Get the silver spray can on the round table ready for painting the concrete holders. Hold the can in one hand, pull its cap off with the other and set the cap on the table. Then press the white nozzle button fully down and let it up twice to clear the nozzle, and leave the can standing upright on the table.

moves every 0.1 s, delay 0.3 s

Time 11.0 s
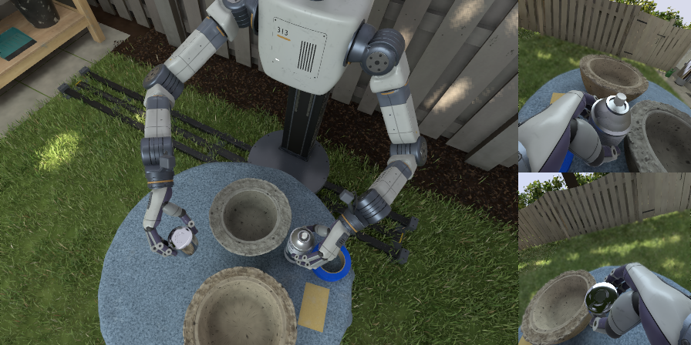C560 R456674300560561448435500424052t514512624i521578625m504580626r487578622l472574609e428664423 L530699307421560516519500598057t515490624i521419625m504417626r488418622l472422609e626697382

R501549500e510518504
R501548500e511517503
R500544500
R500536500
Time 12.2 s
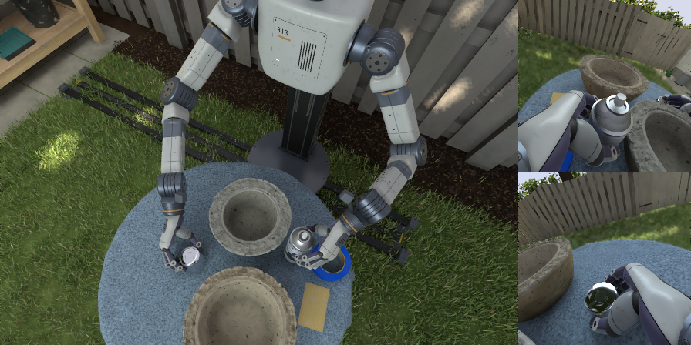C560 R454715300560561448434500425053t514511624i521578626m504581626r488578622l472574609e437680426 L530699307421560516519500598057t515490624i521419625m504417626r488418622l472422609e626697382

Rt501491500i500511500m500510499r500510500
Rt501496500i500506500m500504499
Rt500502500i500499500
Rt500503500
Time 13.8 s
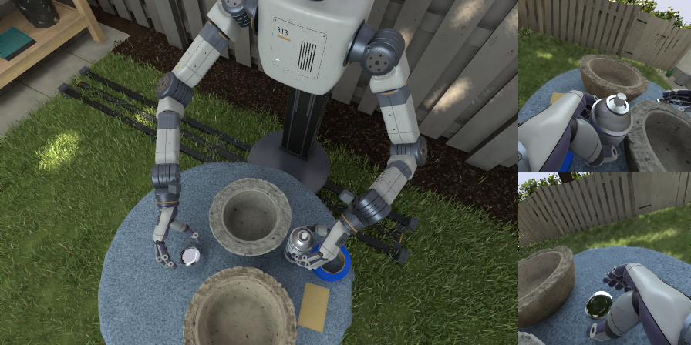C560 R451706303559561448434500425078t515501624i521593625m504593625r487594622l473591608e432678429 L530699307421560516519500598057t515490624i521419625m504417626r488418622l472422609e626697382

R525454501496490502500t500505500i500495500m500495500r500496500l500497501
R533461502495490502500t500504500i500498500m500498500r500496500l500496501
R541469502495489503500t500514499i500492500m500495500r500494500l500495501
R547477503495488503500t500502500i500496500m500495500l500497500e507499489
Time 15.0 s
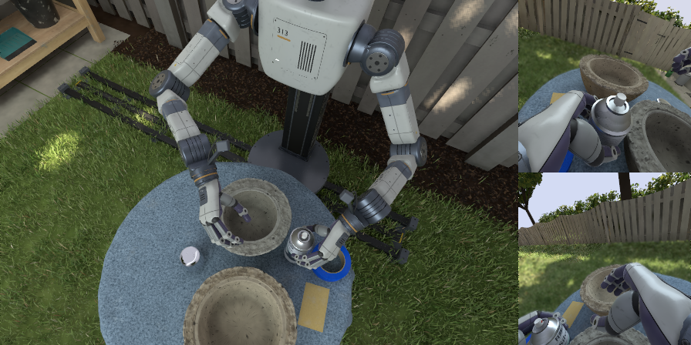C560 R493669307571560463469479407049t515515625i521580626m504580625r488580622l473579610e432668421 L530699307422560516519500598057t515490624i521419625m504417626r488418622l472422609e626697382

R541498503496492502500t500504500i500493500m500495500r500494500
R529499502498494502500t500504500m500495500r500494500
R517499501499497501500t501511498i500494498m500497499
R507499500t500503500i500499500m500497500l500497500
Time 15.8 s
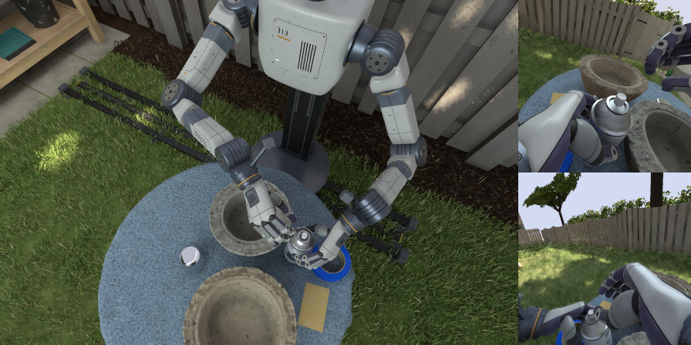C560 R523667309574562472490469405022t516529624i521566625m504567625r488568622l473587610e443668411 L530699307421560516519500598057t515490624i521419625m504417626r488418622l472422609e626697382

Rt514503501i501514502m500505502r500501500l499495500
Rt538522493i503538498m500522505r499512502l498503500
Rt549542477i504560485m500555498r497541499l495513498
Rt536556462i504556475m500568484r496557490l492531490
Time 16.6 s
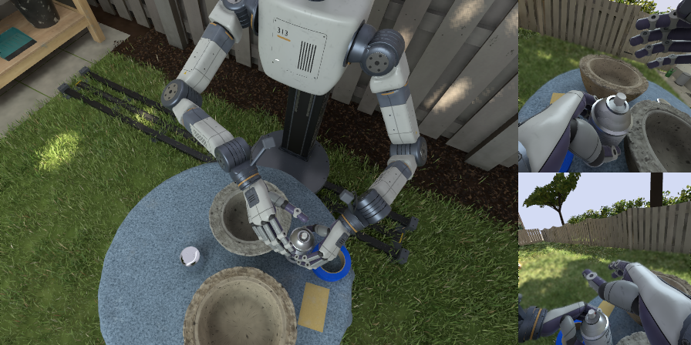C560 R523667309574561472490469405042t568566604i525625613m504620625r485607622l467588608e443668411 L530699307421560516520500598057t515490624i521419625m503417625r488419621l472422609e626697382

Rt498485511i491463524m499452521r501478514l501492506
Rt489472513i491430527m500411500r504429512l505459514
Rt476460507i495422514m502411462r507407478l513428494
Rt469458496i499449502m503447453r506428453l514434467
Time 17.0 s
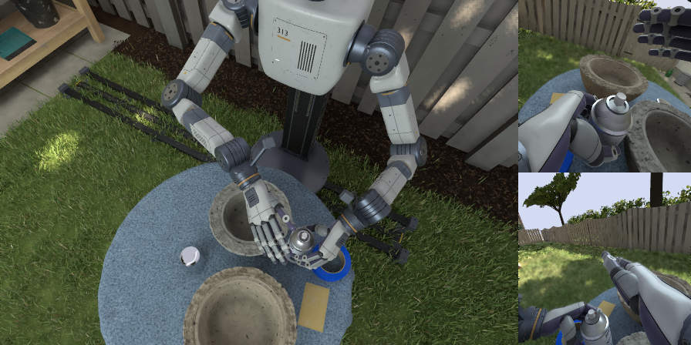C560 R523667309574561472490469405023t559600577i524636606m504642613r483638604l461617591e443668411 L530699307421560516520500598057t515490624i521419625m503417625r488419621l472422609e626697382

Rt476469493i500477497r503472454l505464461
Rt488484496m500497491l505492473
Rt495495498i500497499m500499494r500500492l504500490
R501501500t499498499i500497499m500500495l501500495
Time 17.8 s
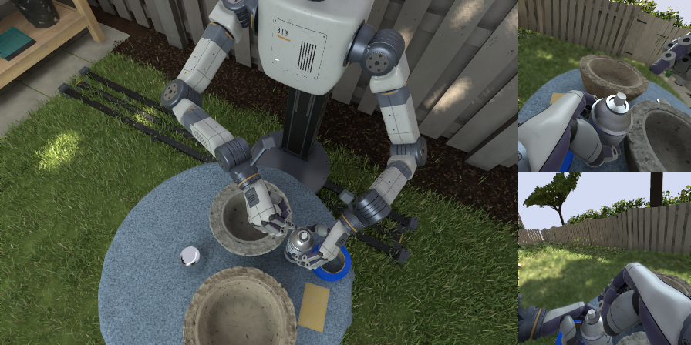C560 R523667309574561472490469405000t523546581i517551625m506543575r490540566l478538560e443668411 L530699307421560516520500598057t515490624i521419625m503417625r488419621l472422609e626697382

R512513497
R506515498
R502514499
R501513500e504508504
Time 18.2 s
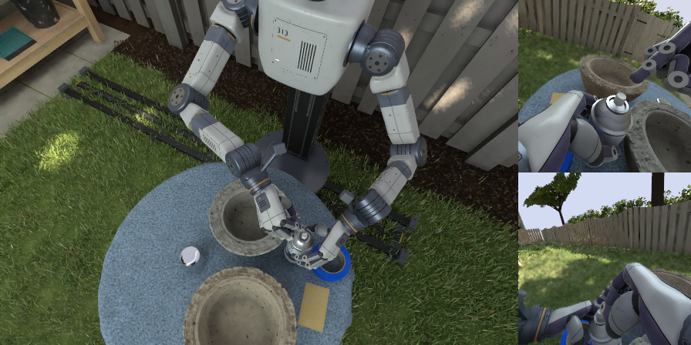C560 R529670308574561472490469405000t521544580i518547624m506543574r490540566l478538560e448670409 L530699306421560516520500598057t515490624i521419625m503417625r488419621l472422609e626697382

R500513500e503508504
R500512500e502506503
R499514500e501505503
R499516500i499502501e501505503
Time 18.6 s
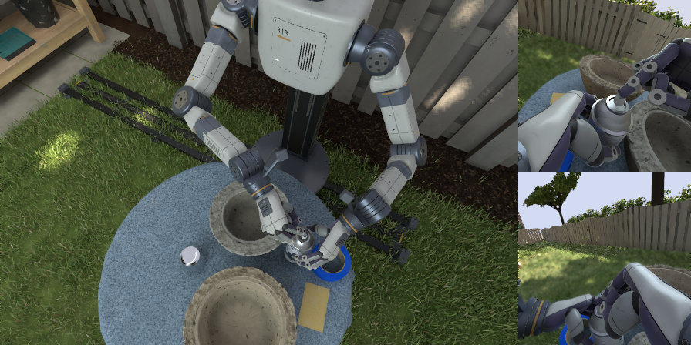C560 R531677307574561472490469405000t521544580i518547624m506543574r490540566l478538560e450673409 L530700307422560516520500598057t515490624i521419625m503417625r488419621l472422609e626697382

R499515499501500501500e501504502
R499515499e501504502
hold
Ri499501500
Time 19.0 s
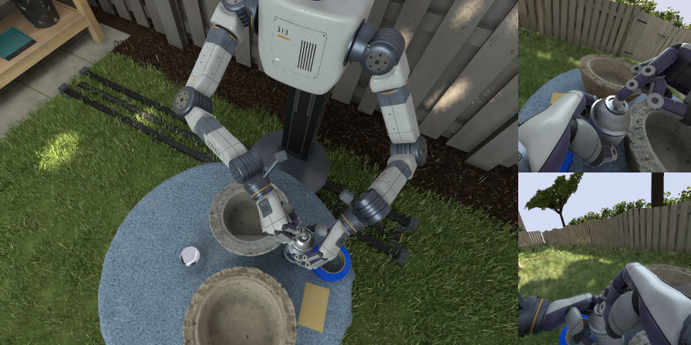C560 R531678307575560471489468406000t521544580i518547624m506543574r490540566l478538560e451674410 L531700307422560516519500598057t515490624i521419625m503417625r487418622l472422609e626697382

hold
R499512499i499499500
R499506499i499500500
R500500498
R500494498i499499500
R500493499
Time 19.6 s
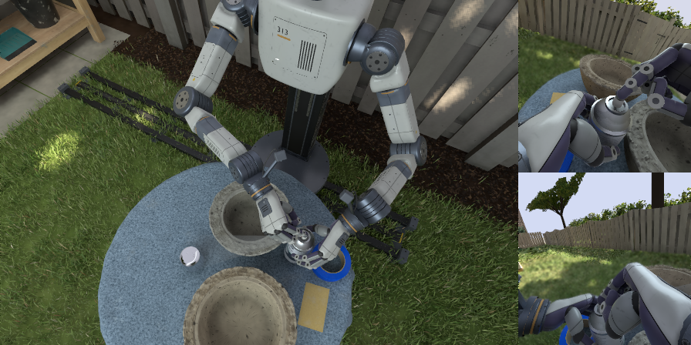C560 R531677307575560471490467406000t521544580i517548625m506543574r490540566l478538560e451675411 L530700307421560516519500598057t515490624i521419625m503417625r487418622l472422609e626697382

R500492500i499500500
Ri500501500
R500500500
R500505500
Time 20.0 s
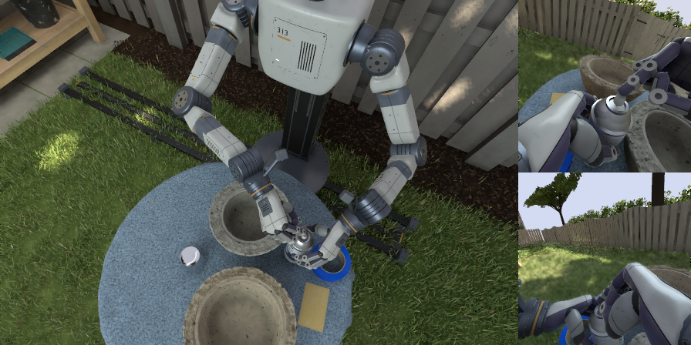C560 R531676307574561472490469406000t521544580i517548625m506543574r490540566l478538560e450673410 L530699307421560516520500598057t515490624i521419625m503417625r487418622l472422609e626697382

R500509500
R499511500i500502501
R499511500
R499513500
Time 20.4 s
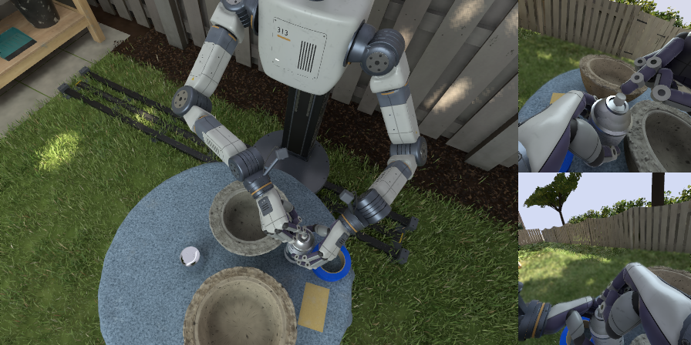C560 R531675307574561472490469406000t521544580i518546624m506543574r490540566l478538560e450673409 L530699307421560516520500598057t515490624i521419625m503417625r487418622l472422609e626697382

R500516499
R500516499i499502501
hold
hold
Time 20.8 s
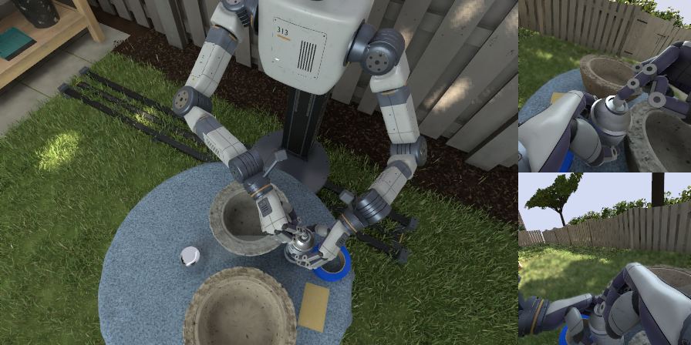C560 R531677307574560471490468406000t521544580i518547624m506543574r490540566l478538560e450674410 L531700307422560516519500598057t515490624i521419625m503417625r487418622l472422609e626697382

hold
R500506498i499501500
R499498499i499500500 Lt500466493i500516498m502517496r500506499
R499489499i498501500 Lt500488499i500505500m501506499r500502500
R498482501 Lt500501500i500499500m500499500r500499500l500499500
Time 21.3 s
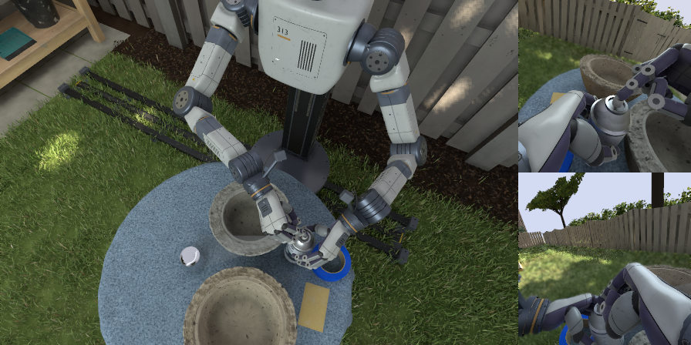C560 R531678307575560471490467406000t521544580i518548625m506543574r490540566l478538560e450674411 L531700307422560516519500598057t515490624i521419625m503417625r487418622l472422609e626697382

R494474507i499500500 Lt500502500i500497500m499497500r500496500l500496500
R488475515i500502501 Lt499504500i500495500m499495500r500494500l500494500
R482478520i500501501 Lt500515499i500483500m500483500r500485500l500485498
R479480523 Lt500515499r500487500l500485497
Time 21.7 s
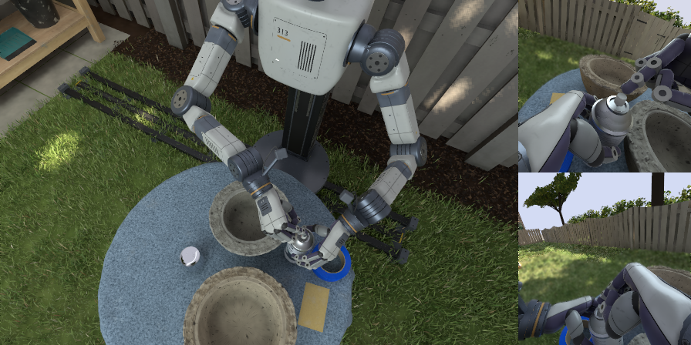C560 R530673307574561472490469406000t521544580i517547624m506543574r490540566l478538560e450672409 L530699306421560516520500598059t515492624i521418626m504417626r487418622l472422609e626697382

R477481525 Lt500509500i500491500m501492500r500491500
R477483525e477497518 Lt500501500m501500499
R477482525i500499500 Lt500498501i500501500
R479483524 L501499500l500499500
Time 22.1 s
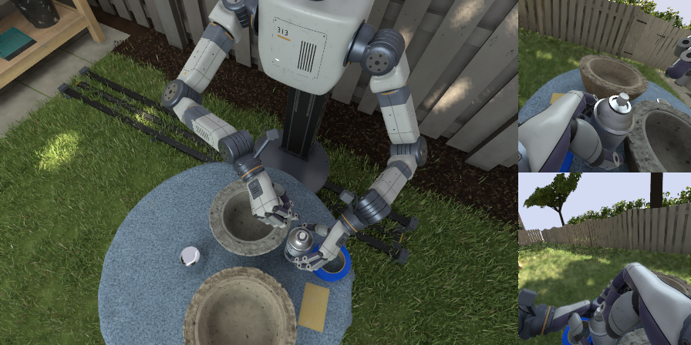C560 R524664315574561472489469406000t521544580i517547624m506543574r490540566l478538560e441669413 L530699306421560516520500598087t515505624i521403626m503402626r487404622l472407607e626697382

R482485521i499500500 L507495498t500499500
R486489516i500501500 L514490497l500498499
R492494509 L519486496
L522483496t500503500i500496500m500497500r500496500l500496498
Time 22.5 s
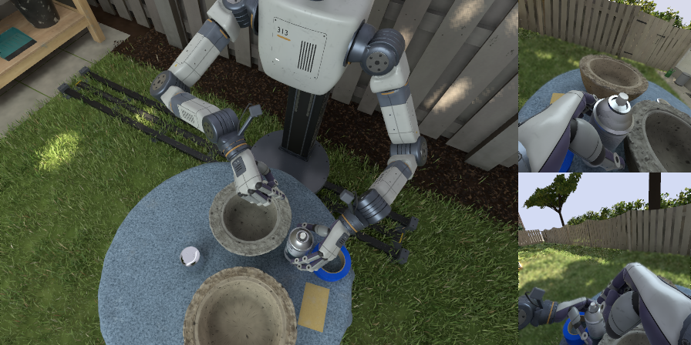C560 R514656325574561471489469406000t521544580i517547624m506543574r490540566l478538560e432668421 L531699306421560516520500598089t515506624i521402626m504402625r487402622l472403606e626697382

Ri500502501 L527478495
Ri500502501 L531473494t500504499i500496499m500495500r500495500l499494497
L534469493t500503499i500497499m500496500r500496500
L534470493t500504499i500496499m500495500r500496500l500497498
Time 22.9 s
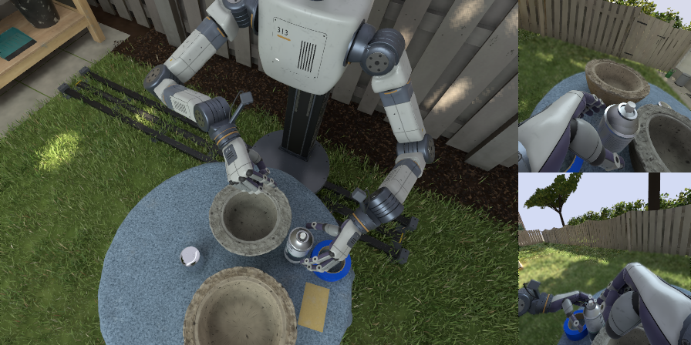C560 R510654330574561472490469406000t521544580i518546624m506543574r490540566l478538560e428666424 L538694305421560516520500598090t515506624i521401626m504401625r487401622l473403606e631693382

L527475494
L518483496
L509492498
L504497499
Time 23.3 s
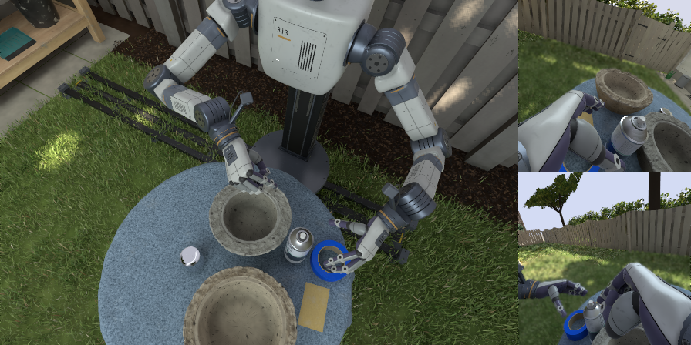C560 R511654330574561472490469405000t521544580i518548625m506543574r490540566l478538560e428666424 L551682302421560515519500598096t515511623i521397625m504395625r487394622l472397603e640686381

hold
hold
hold
hold
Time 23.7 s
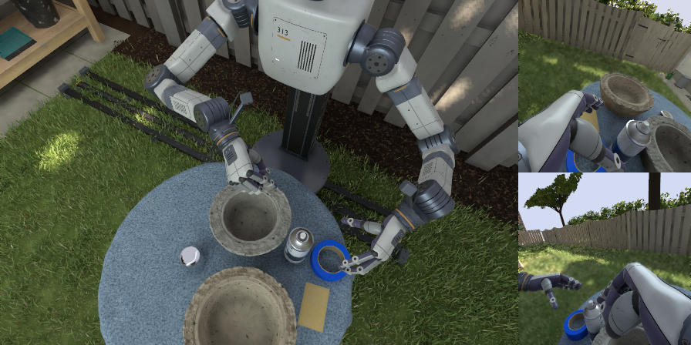C560 R510654330574561472490469405000t521544580i518548625m506543574r490540566l478538560e428666424 L556677301421560516520500598096t515512623i521394624m504394625r487393622l473398604e642683380

hold
hold
hold
hold
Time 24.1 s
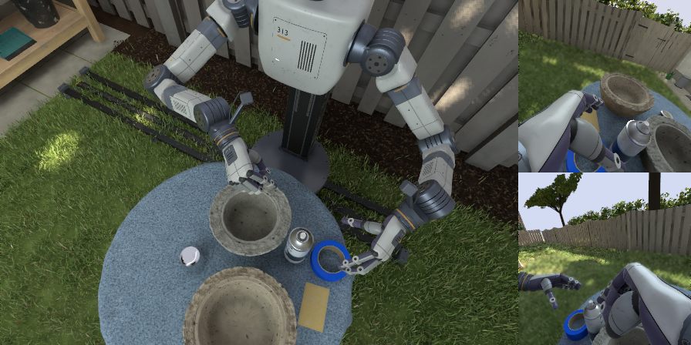C560 R511654329574561472490469405000t521544580i518548625m506543574r490540566l478538560e428666424 L556677301421560516520500598096t515512623i521394624m504394625r487393622l473398604e642683380

hold
hold
hold
hold
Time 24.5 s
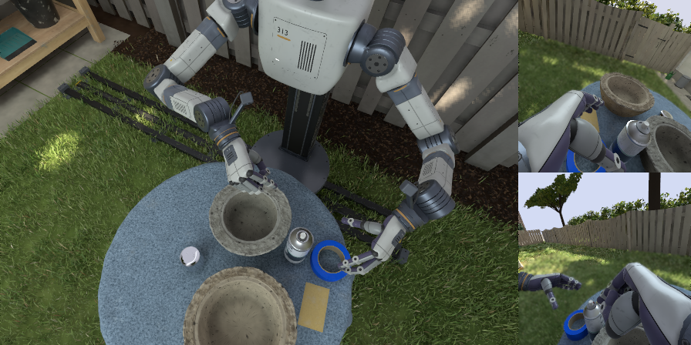C560 R511654329574561472490469405000t521544580i518548625m506543574r490540566l478538560e428666424 L556677301421560516520500598096t515512623i521394624m504394625r487393622l473398604e642683380

done
